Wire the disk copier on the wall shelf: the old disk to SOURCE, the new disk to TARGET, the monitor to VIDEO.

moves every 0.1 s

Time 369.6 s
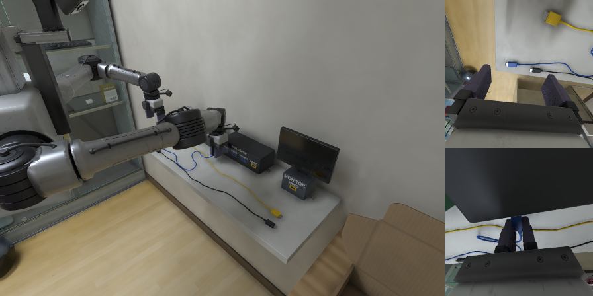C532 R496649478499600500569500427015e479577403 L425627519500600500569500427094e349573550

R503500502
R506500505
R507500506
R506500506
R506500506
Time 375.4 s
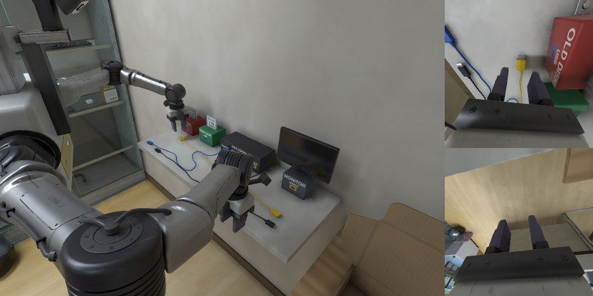C532 R510627362500600500569500427036e474563293 L450642524500600500586500552038e373578547

R503500471e484510479 L503503501501488500500
R502500481 L502502500500491500500
R501500489 L501502500500494500500
R500500495
hold
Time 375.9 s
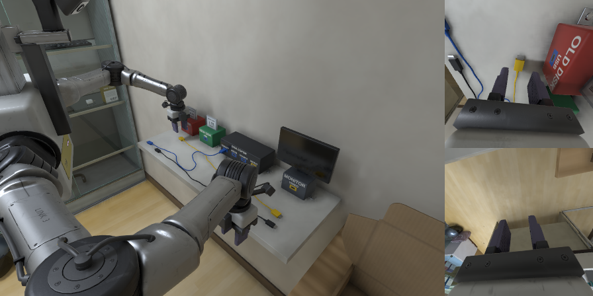C532 R511627355500600500569500427036e469566286 L451642524500600500579500561038e375579546

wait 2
L498500501 B499500499
L495500503500499500500 B499500496
L492500505500498500500 B500500492
L490500506500498500500e489496503 B501500488
L489499508500497500500 B500500486
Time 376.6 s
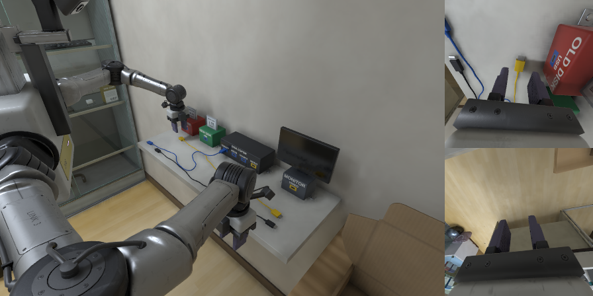C532 R510627352500600500567500426036e466566284 L451642524500600500579500561038e374578547

L486500510500496500500 B500500483
L482501511500496500500 B500500481
L481500512500496500500 B500500479
L481499513500496500500 B500500478
L480500513500496500500 B500500477
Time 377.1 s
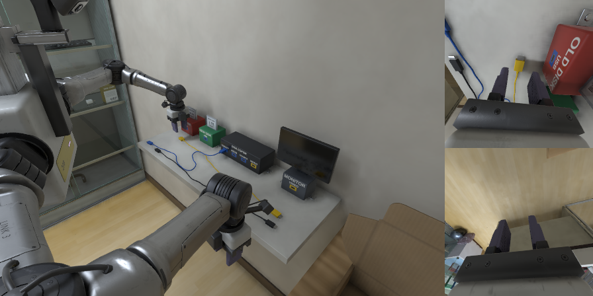C532 R506627341500600500561500421036e458566278 L451642524500600500579499561038e375578549

L479500513500495500500 B500500477
L480500513500495500500 B500500477
L481500513500496501500 B500500478
L482500512500496501500 B500500479
L483500511500496500500 B500500481
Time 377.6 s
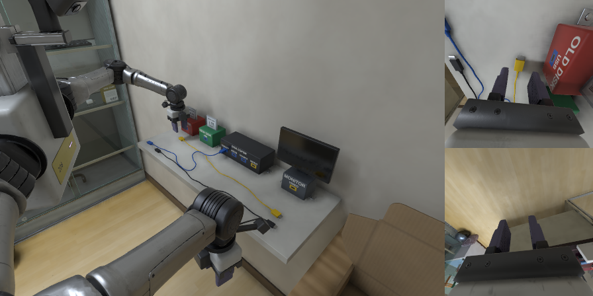C532 R501627331500600500555500417036e448566270 L451642524500600500579500561038e376578550

L485500510500496500500 B500500483
L487500508500497500500 B500500485
L490500506500498500500 B500500488
L493500505 B500500491
L496500503500499500500 B500500495
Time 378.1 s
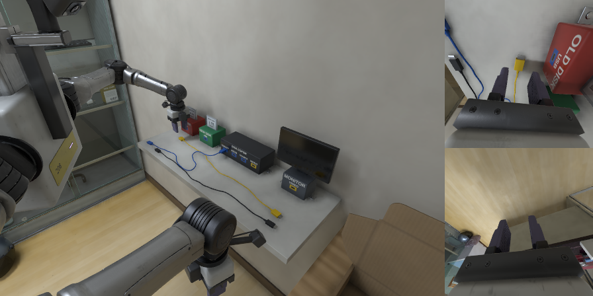C532 R497627324500600500551500414036e441566266 L451642524500600500579500561038e376578551

L498500501
hold
hold
hold
L501507499
L503516497
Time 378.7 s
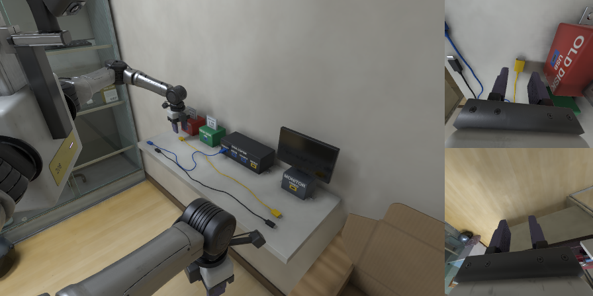C532 R497627324500600500551500414036e441566266 L451644524500600500579500561038e376579551

L505526495500499500500
L506530495
L504526496500499500500
L502517498
L501508499
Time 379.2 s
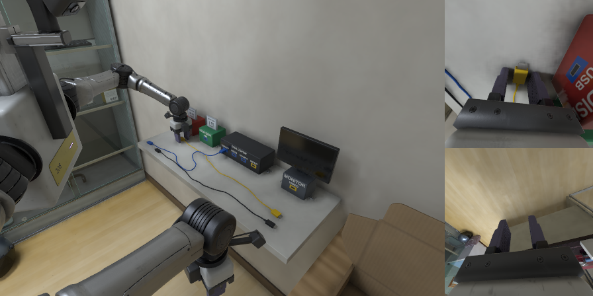C532 R497627324500600500551500414036e441566266 L453656522500600500578500562038e382583550

hold
hold
hold
L500500500500500500462
hold
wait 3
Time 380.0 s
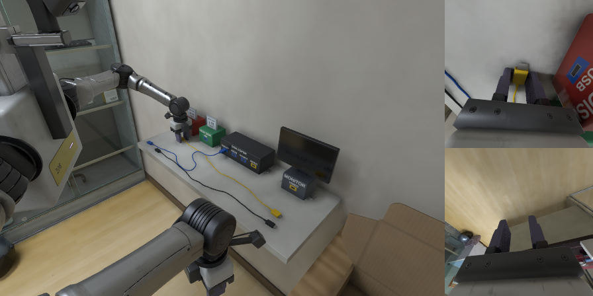C532 R497627324500600500551500414036e441566266 L453656522500600500578500562026e382583550

hold
hold
hold
L500497499
L500491499
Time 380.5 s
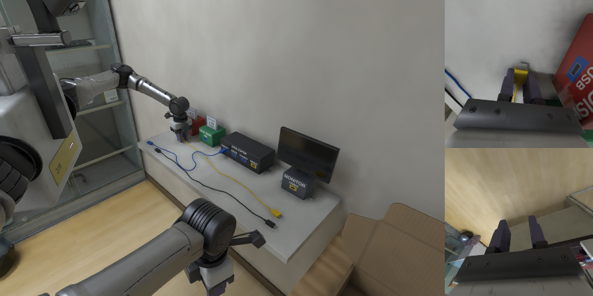C532 R497627324500600500551500414036e441566266 L453655521500600500578500562020e382583550

L502483498500502500500
L506475494499506500500
L512472484500510500500
L520473473500515500500e524490495
L526479463500518500500e537491490
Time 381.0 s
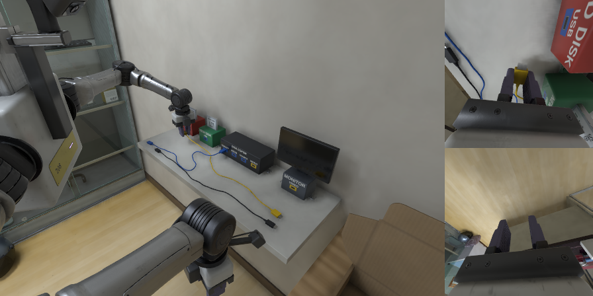C532 R497627324500600500551500414036e441566266 L459643513500600500588500548020e386579549

L531486456500519500500e544494486
L532493452500519500500e548497482
L533497451500519500500
L533499451499519500500
L533500451499519500500
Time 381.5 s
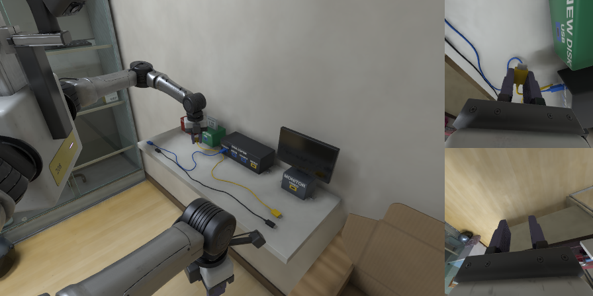C532 R497627324500600500551500414036e441566266 L476640488499600500599501515020e411578539

L534501452500519500500
L535500453500519499500e543500466
L536500454500519499500e542500462
L537499454500519499500e540500459
L538500456500519500500e538501456
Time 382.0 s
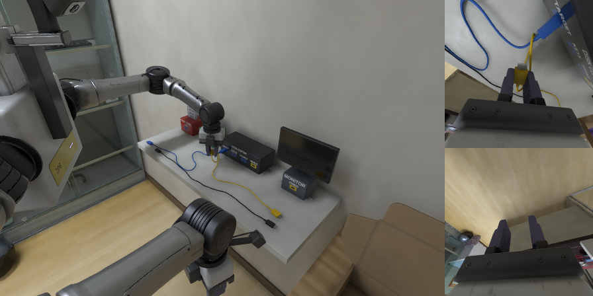C532 R497628324500600500551500414036e441566266 L493640466500600500599500484020e434579520

Re500500500 L541499458500519500500
L543500463500519500500
L545500468499519499500
L542505478499519499500
L537508489500519499500
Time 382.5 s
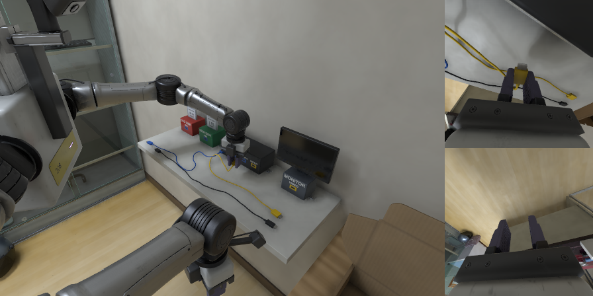C532 R497627324500600500551500414036e441566266 L517641448499600500585500448020e449581494

L530515498500518499500
L522520503500517499500
L513520504500514500500
L506515503500510500500
L502508502500505500500
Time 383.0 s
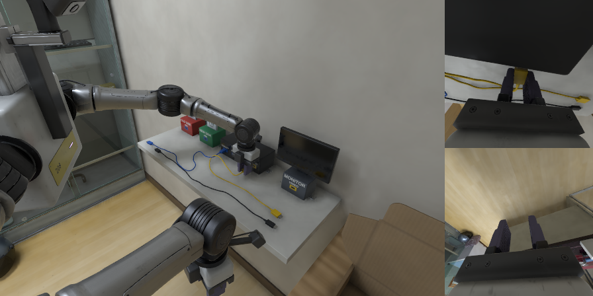C532 R497627324500600500551500414036e441566266 L526649448499600500569500428020e453588482

L501503501
hold
hold
hold
L502500503
L505499505
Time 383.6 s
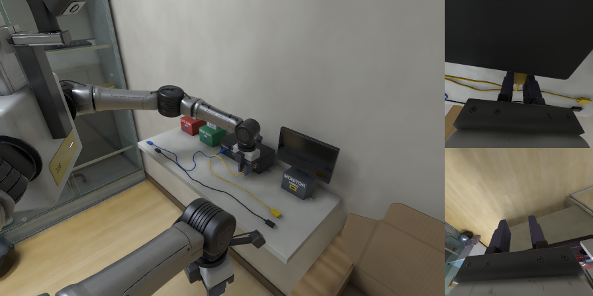C532 R497627324500600500551500414036e441566266 L526649449499600500569500428020e453588482

L507499506
L507500506
L506501506
L505500505
L505500505
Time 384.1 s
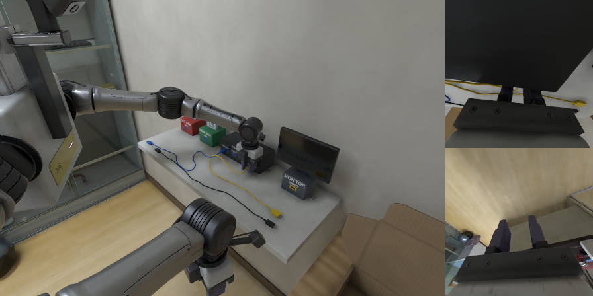C532 R497627324500600500551500414036e441566266 L529649452499600500569500428020e454589479

L505500505
L505500505501500499500
L505500506
hold
hold
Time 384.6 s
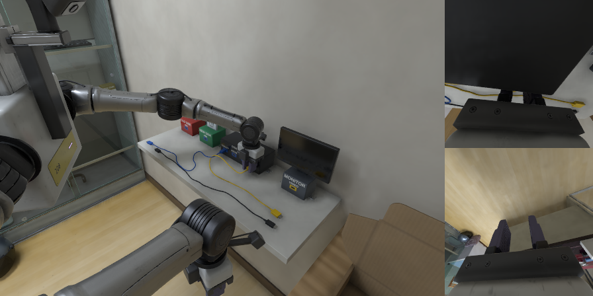C532 R497627323500600500551500414036e441566266 L530649452500600500569500428020e454589477

hold
hold
L504500505
L505500506
L505500506
L505500506
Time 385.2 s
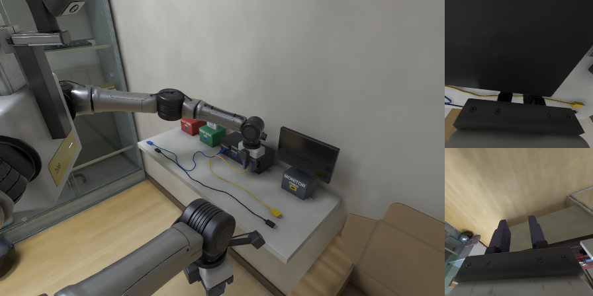C532 R497627323500600500551500414036e441566266 L531649453499600500569500428020e454589476

hold
hold
L502500504
L500500502
L499500500
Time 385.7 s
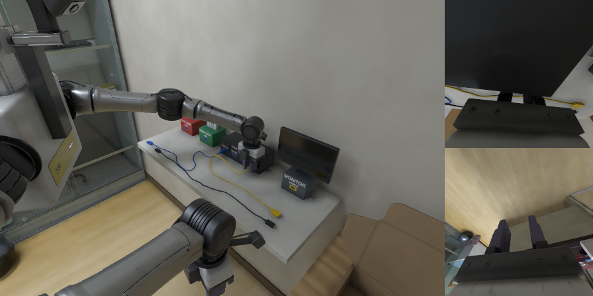C532 R497627323500600500551500414036e441566266 L531649453500600500569500428020e454589477

L498500499
hold
hold
hold
R499500500500500500497 L498500500500500501513
L499500500
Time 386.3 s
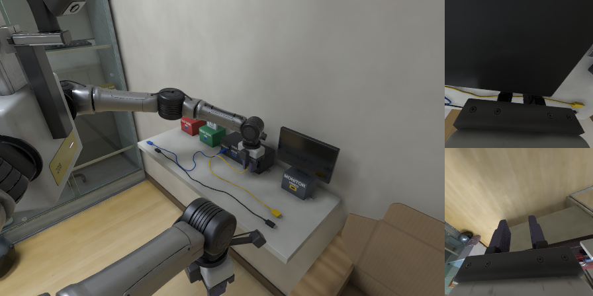C532 R497627324500600500551500414036e441566266 L531649453500600500569500427020e454589477

hold
R500501500 L498499500
R502501503500503500500 L498494499
R505502507500506500500 L498489500500499500500
R509503513500510500500 L494485500500496500500
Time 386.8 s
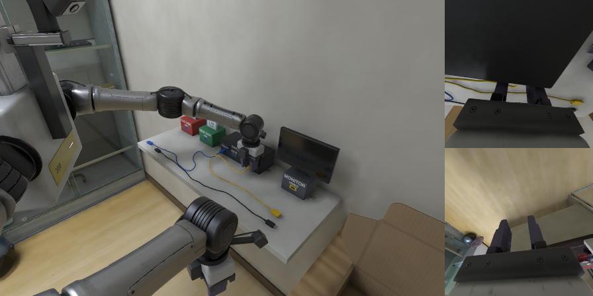C532 R498628325500600500546500411033e442566267 L530646453500600500570500428033e454588478

R513504519500512500500 L488484502500492500500
R517505524500514500500 L477486504500487500500e490485536
R519506527500514500500 L465491508500483500500
R520506528500514500500 L454496513500481500500
R520506529500514500500 L448500516499481500500
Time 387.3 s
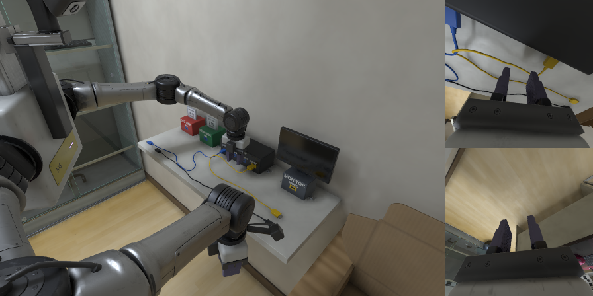C532 R508631338499600500522500402033e454564278 L513641457501600501586500450033e448582498

R520506528500514500500 L447501518499481500500
R520506528500514499500e523496528 L448500520500481501500e471493546
R520505528500514499500 L449500522500481501500e470492541
R520505528500514500500e520498529 L450500523500480501500
R519506528500514500500 L449501524499480501500
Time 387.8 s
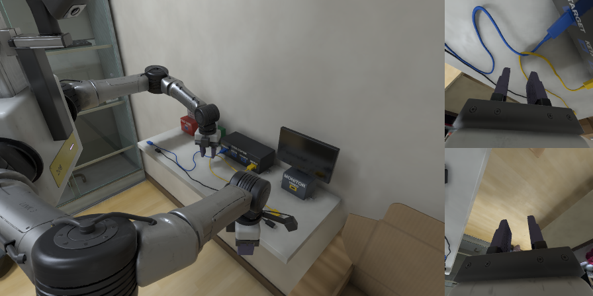C532 R518634353499600500496500400033e466563293 L486641467500600500598500482033e432579522

R520505528500514500500 L450499524499481501500
R520508528500513500500 L450503525500481501500
R520506528500513499500 L450500526500481501500
R520506528500514499500 L450500526500481500500
R519506527501514500500 L452500525500481500500
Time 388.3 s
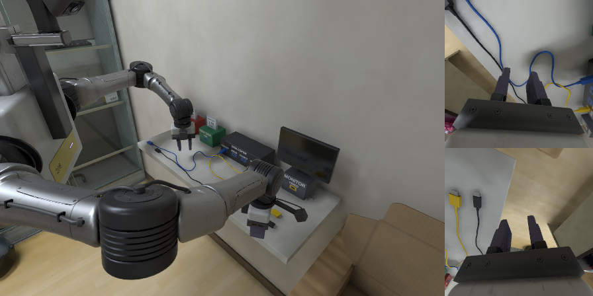C532 R529637368500600500471500404033e475565309 L460641481501600500599499517033e410578539

R517505524501512500500 L458501522500483501500
R514504519500510500500 L465501518500486501500
R511503515500507499500 L474500513500490501500
R508502510500505499500 L481500509500493500500
R504501505 L490500505
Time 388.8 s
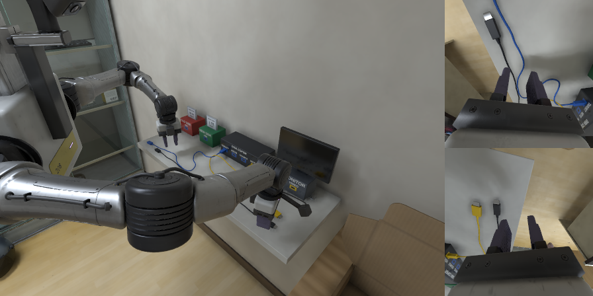C532 R535639377500600500458500409033e479568321 L445641488500600500593500536033e392579547

R502500501500501500500
hold
hold
hold
R500500499 L501500499
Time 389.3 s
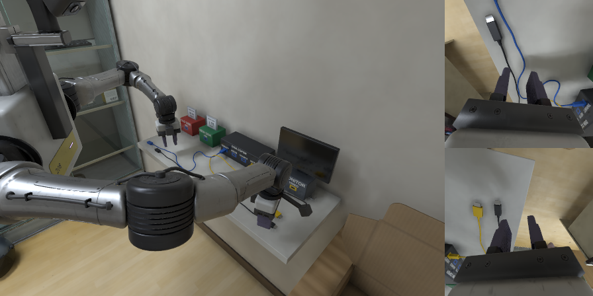C532 R535639377500600500457500410033e480568321 L445641488500600500593500536033e391579548

R500500497 B500500502
R500499496500501500500 L502500498 B500500503
R499500495 L503500498500501500500 B500500505
R499500494500501500500 L504500497 B500500505
R499500492500502500500 L504500496500501500500 B500500507
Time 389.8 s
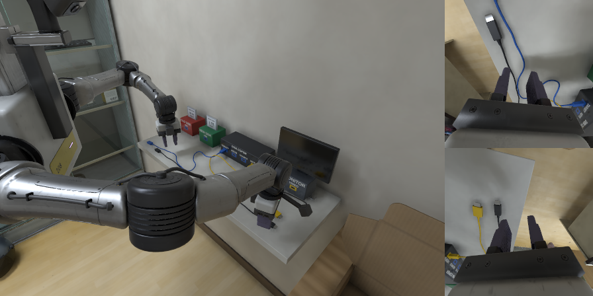C532 R535639377500600500457500410033e480568321 L445641488500600500593500537033e391579547

R499500490 L505500495500502500500 B500500508
R498500489500502500500 L505500495 B500500509
R498500488500502500500 L506500494500502500500 B500500510
R498500487500502500500 L507500494500502500500 B500500512
R498500485500502500500e497495490 L508500493500503500500 B500500513
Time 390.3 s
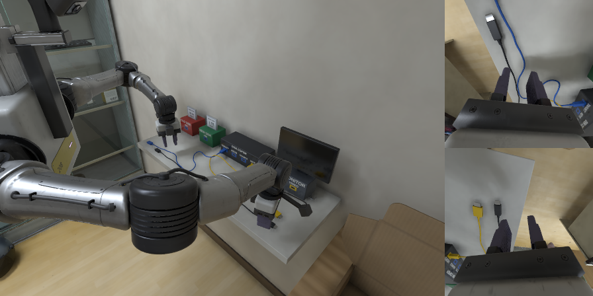C532 R535639377500600500458500409033e481568320 L445641488500600500593500537033e390579547

R498500484500503500500e496495488 L508500493500503500500 B500500514
R498500483500503500500 L509500492500503500500 B500500515
R497500482500503500500 L510500491500503500500 B500500516
R497500480500503500500 L510500491500503500500 B500500517
R497500479500504500500 L511500490500503500500 B500500517
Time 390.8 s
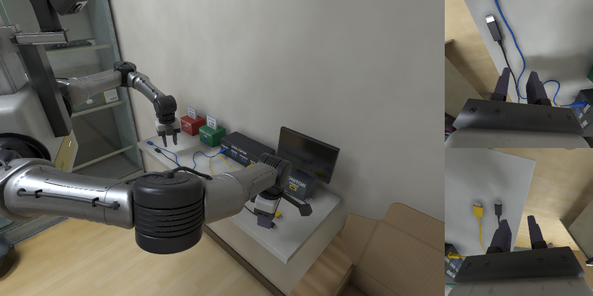C532 R535639377500600500458501409033e483566319 L445641489500600500593500537033e389580546

R497500479499504500500 L511500489500504500500e516498494 B500500518
R497500478499504500500 L512500489500504500500e518496493 B500500520
R497500477500504500500e492498480 L512500489500504500500 B500500521
R496500475500504500500 L512500489500504500500 B500500521
R496499475500504500500 L513499488500504500500 B500500522
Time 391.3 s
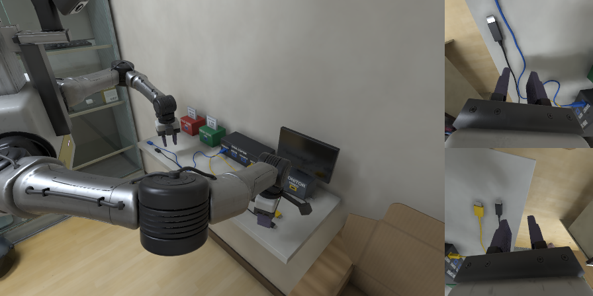C532 R535639377500600500458500409033e486565317 L445641489500600500593500537033e387578544

R496501474500504501500 L514501487500504500500 B500500523
R496500474500505500500 L514500487500505500500 B500500523
R496500473500505500500 L514500488500505500500 B500500523
R496500472500505500500 L515500487500505500500 B500500524
R496500471500505500500 L515500487500505500500 B500500525
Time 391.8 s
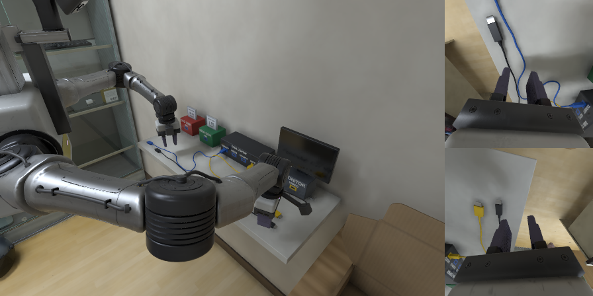C532 R535639377500600500457500409033e488566316 L445641489500600500593500537033e385579542

R496500471500505500500 L515500486500505500500 B500500525
R496500471500505500500 L515500486500504500500 B500500525
R496500471500504500500e488499476 L515500486500505500500 B500500525
R496500471500505500500e489499478 L515500486500505500500 B500500526
R495500471500505500500 L515500486500505500500 B500500526
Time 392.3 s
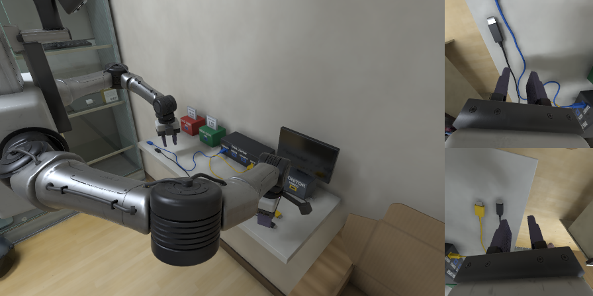C532 R535639378500600500458500409033e490566314 L445641489500600500593500537033e382579539

R495500470500505500500 L516500486500505500500 B500500526
R495500470500505500500 L516500486500505500500 B500500526
R496500470500505500500 L515500486500505500500 B500500526
R496500471500505501500 L515500486500505500500 B500500526
R496500471500505500500 L515500486500505500500 B500500525
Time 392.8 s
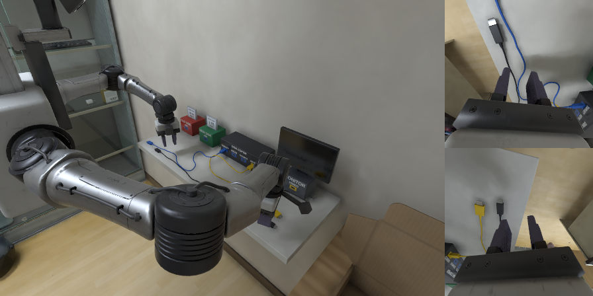C532 R535639378500600500458500409033e492569313 L444641489499600500593501538033e379580535

R496500471500505500500 L515500486500505499500 B500500525
R496500471500505500500 L515500486500505499500 B500500525
R496500472500505500500 L515500487500505500500 B500500525
R496500473500505500500 L515500487500505500500e517498491 B500500524
R496500473500504500500 L514500487500504500500e517498491 B500500524
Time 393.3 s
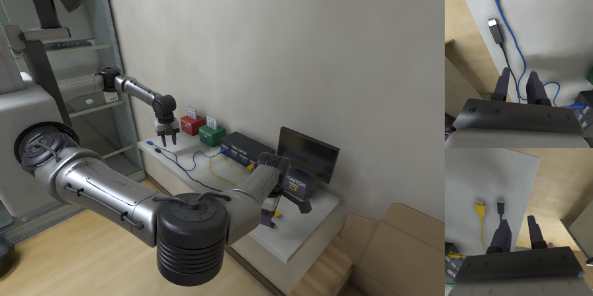C532 R535639379500600500458500409033e492573312 L444641489500600500593500537033e376581531

R496501474499504500500 L514499488500504500500e515498492 B500500523
R496501475500504500500 L513500488500504500500 B500500523
R497499475500504500500 L513499488500504500500 B500500522
R497500475500504500500 L513501489500504500500 B500500521
R497500476500504500500 L513500489500504500500 B500500520
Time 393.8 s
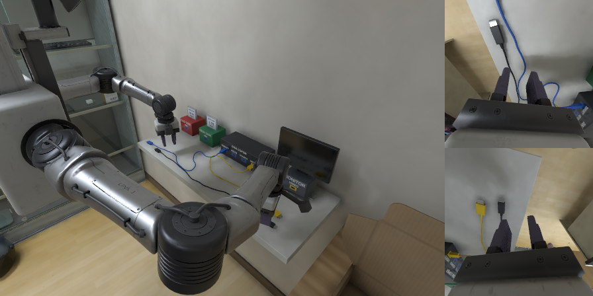C532 R535639379500600500459500409033e492578311 L444641490500600500592500538033e373581528

R497500478500504500500 L512500490500504500500 B500500519
R497500479500504500500 L511500490500504500500 B500500519
R497501480500504501500e488511487 L511500490500504500500 B500500518
R498501481500503500500e488512487 L510500491500503500500 B500500517
R498500482500503500500 L509500491500503500500 B500500516
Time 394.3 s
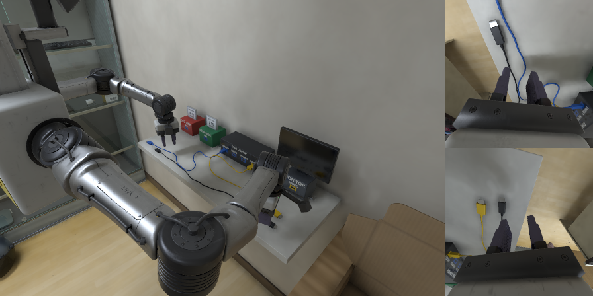C532 R535639380500600500459500409033e491583311 L444641490500600500592500538033e371582525

R498500483500503500500 L509500492500503500500 B500500515
R498500484499503500500 L509500493500503500500 B500500514
R498500486499502500500 L508500493 B500500512
R498500487500502500500 L507500494500502500500 B500500511
R499500488500502500500 L506500494 B500500510
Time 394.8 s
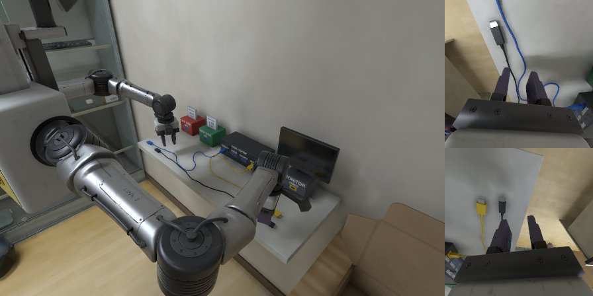C532 R535639380500600500459500409033e490586312 L444641490499600500592500538033e370582522

R499500489500502500500 L505500495500502499500 B500500510
R499500492 L505500496 B500500508
R499500493500501500500 L504500497500501500500 B500500507
R499500494500501500500 L503500497500501500500 B500500505
R500500495500501500500 L503500498500501500500 B500500504
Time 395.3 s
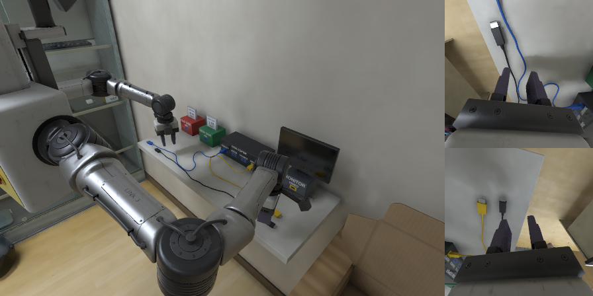C532 R535639380500600500460500409033e490588312 L443641490500600500592500539033e369582521

R500500496 L502500499500501500500 B500500503
R500500498 L501500499
hold
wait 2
R501501496500503500500 L498500500500499500500
R503502495500507500500 L494500501500497500500
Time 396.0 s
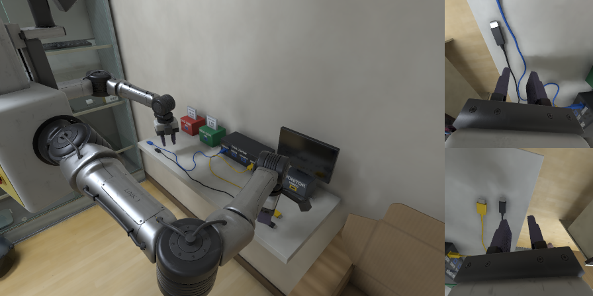C532 R536639380500600500458500409033e489589312 L443641490500600500592500539033e368583521

R507503501500509500500 L484500506500493500500
R511503512500509500500 L475500511500488500500
R512504518500511500500 L470500515500484500500
R511505517500513500500 L471501514500483500500
R509504512500513500500 L477502510500483500500
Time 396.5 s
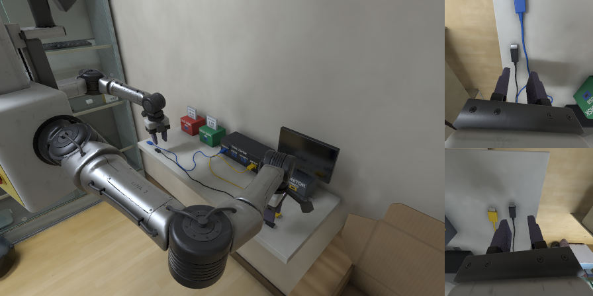C532 R541641385500600500442500419033e495585318 L431641495500600500581500558033e356583526

R506503507500512500500 L485502506500484501500
R503502504500509500500 L493501503500488501500e495497502
R501501502500505500500 L498500501500493500500
L499500501500496500500
hold
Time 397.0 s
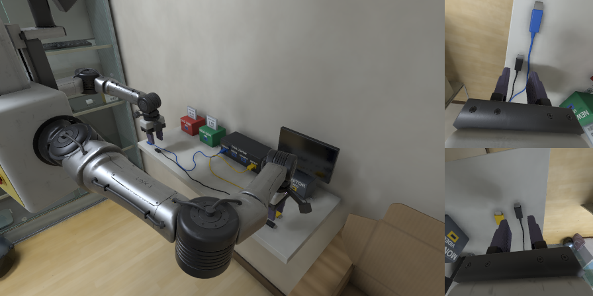C532 R542642387500600500431500427033e497584320 L427642497500600500569500573033e352582528

L500500500500500500500
hold
R500501500 L501501499
R499508501 L501507498
R498516503 L503515497
R496525505e505494506 L504524496
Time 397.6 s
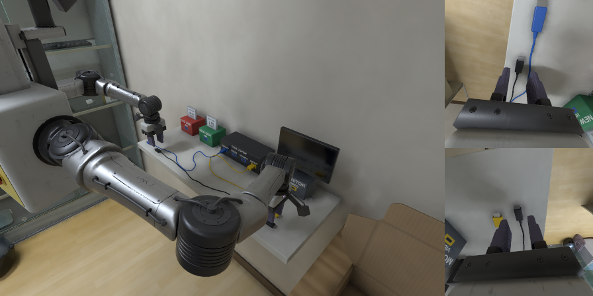C532 R542645388500600500431500427033e497583321 L427645496500600500569500573033e353584527

R495531505e507492508 L506529495
R496526504 L505524496
R497517503 L503516497
R499507502 L501507499
hold
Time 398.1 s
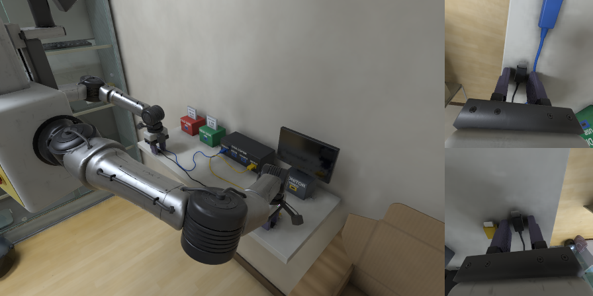C532 R540656390500600500431500427033e500581325 L429655495500600500569500573033e356590526

hold
hold
R500500500500500500467 L501500500500500500467
hold
hold
hold
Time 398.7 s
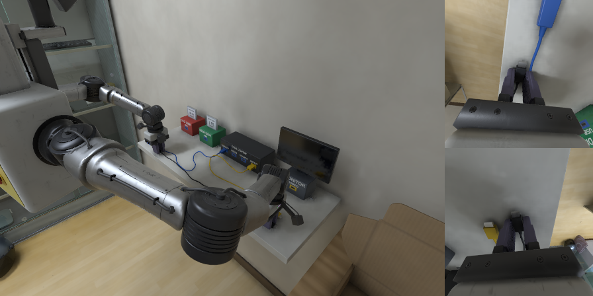C532 R540656389500600500431500427019e500581324 L430655495500600500569500573019e356590525

hold
hold
R500499500
R500493500 L499495500
R499487500 L500489500
R497479503500497500500 L501483502500503500500
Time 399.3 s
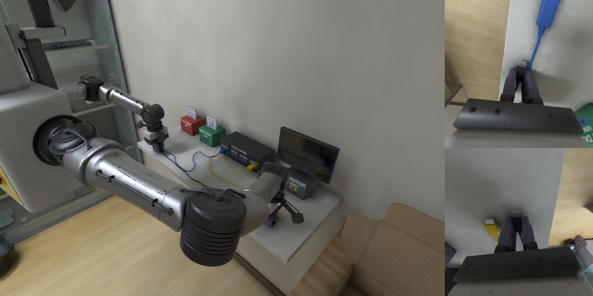C532 R540654389500600500431500427015e499581324 L430653495500600500569500573015e356589526

R494473507500492500500 L502482504500508500500
R490472513500487500500 L503485508500514500500
R485477519500484500500 L505489511500517500500
R481483525500482500500 L506494514500518500500
R479489529500482500500 L507498516500519500500e501495500
